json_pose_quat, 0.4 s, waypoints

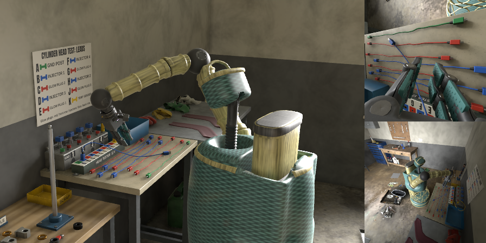R 571 -3 942, -10 -50 -86, 10 86 -51, 25. Base. Camera -654 1433 1561, 52 -81 -27, -84 -55 2
{"arm": {"position": [0.571, -0.003, 0.942], "rotation": [0.037, -0.061, -0.963, 0.261], "gripper": 0.025}, "base": [0.000, 0.000, 0.000]}

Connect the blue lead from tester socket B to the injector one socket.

{"arm": {"position": [0.561, -0.084, 0.934], "rotation": [0.171, 0.104, -0.924, 0.326], "gripper": 0.063}}
